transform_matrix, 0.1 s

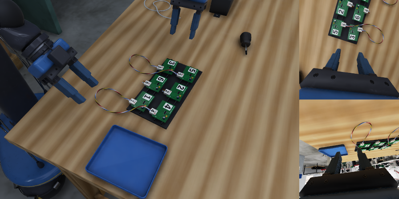R 488 -15 86, 68 10 -73, -14 99 0, 47. L 588 312 86, 4 -34 -94, -99 -14 0, 50. Camera 808 -234 506, -32 52 -79, 85 52 -1
right matrix: -0.720 -0.144 0.678 0.488 -0.106 0.990 0.097 -0.015 -0.685 -0.002 -0.728 0.086; gripper: 0.047
left matrix: 0.129 -0.991 0.043 0.588 -0.931 -0.136 -0.338 0.312 0.340 0.003 -0.940 0.086; gripper: 0.050

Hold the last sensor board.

right matrix: -0.721 -0.141 0.679 0.487 -0.106 0.990 0.093 -0.018 -0.685 -0.005 -0.728 0.085
left matrix: 0.129 -0.991 0.043 0.588 -0.932 -0.136 -0.336 0.313 0.339 0.003 -0.941 0.086
